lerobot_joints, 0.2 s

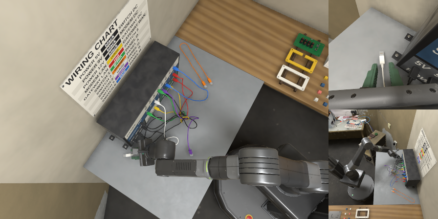R joints -44 55 71 3 14 -15, 629 457 802, 46 45 -77, 80 -59 13, 24. Torso joints 358. Base. Camera 436 434 1878, 23 -20 -95, -68 -73 -1
{"j1.pos": -43.7, "j2.pos": 54.6, "j3.pos": 71.2, "j4.pos": 3.0, "j5.pos": 14.0, "j6.pos": -15.0, "grip.pos": 22, "t1.pos": 358.2, "forward.pos": 0.0, "left.pos": 0.0, "turn_left.pos": 0.0}

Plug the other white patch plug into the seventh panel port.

{"j1.pos": -44.1, "j2.pos": 57.1, "j3.pos": 67.8, "j4.pos": 0.3, "j5.pos": 16.9, "j6.pos": -11.7, "grip.pos": 22, "t1.pos": 358.2, "forward.pos": 0.0, "left.pos": 0.0, "turn_left.pos": 0.0}
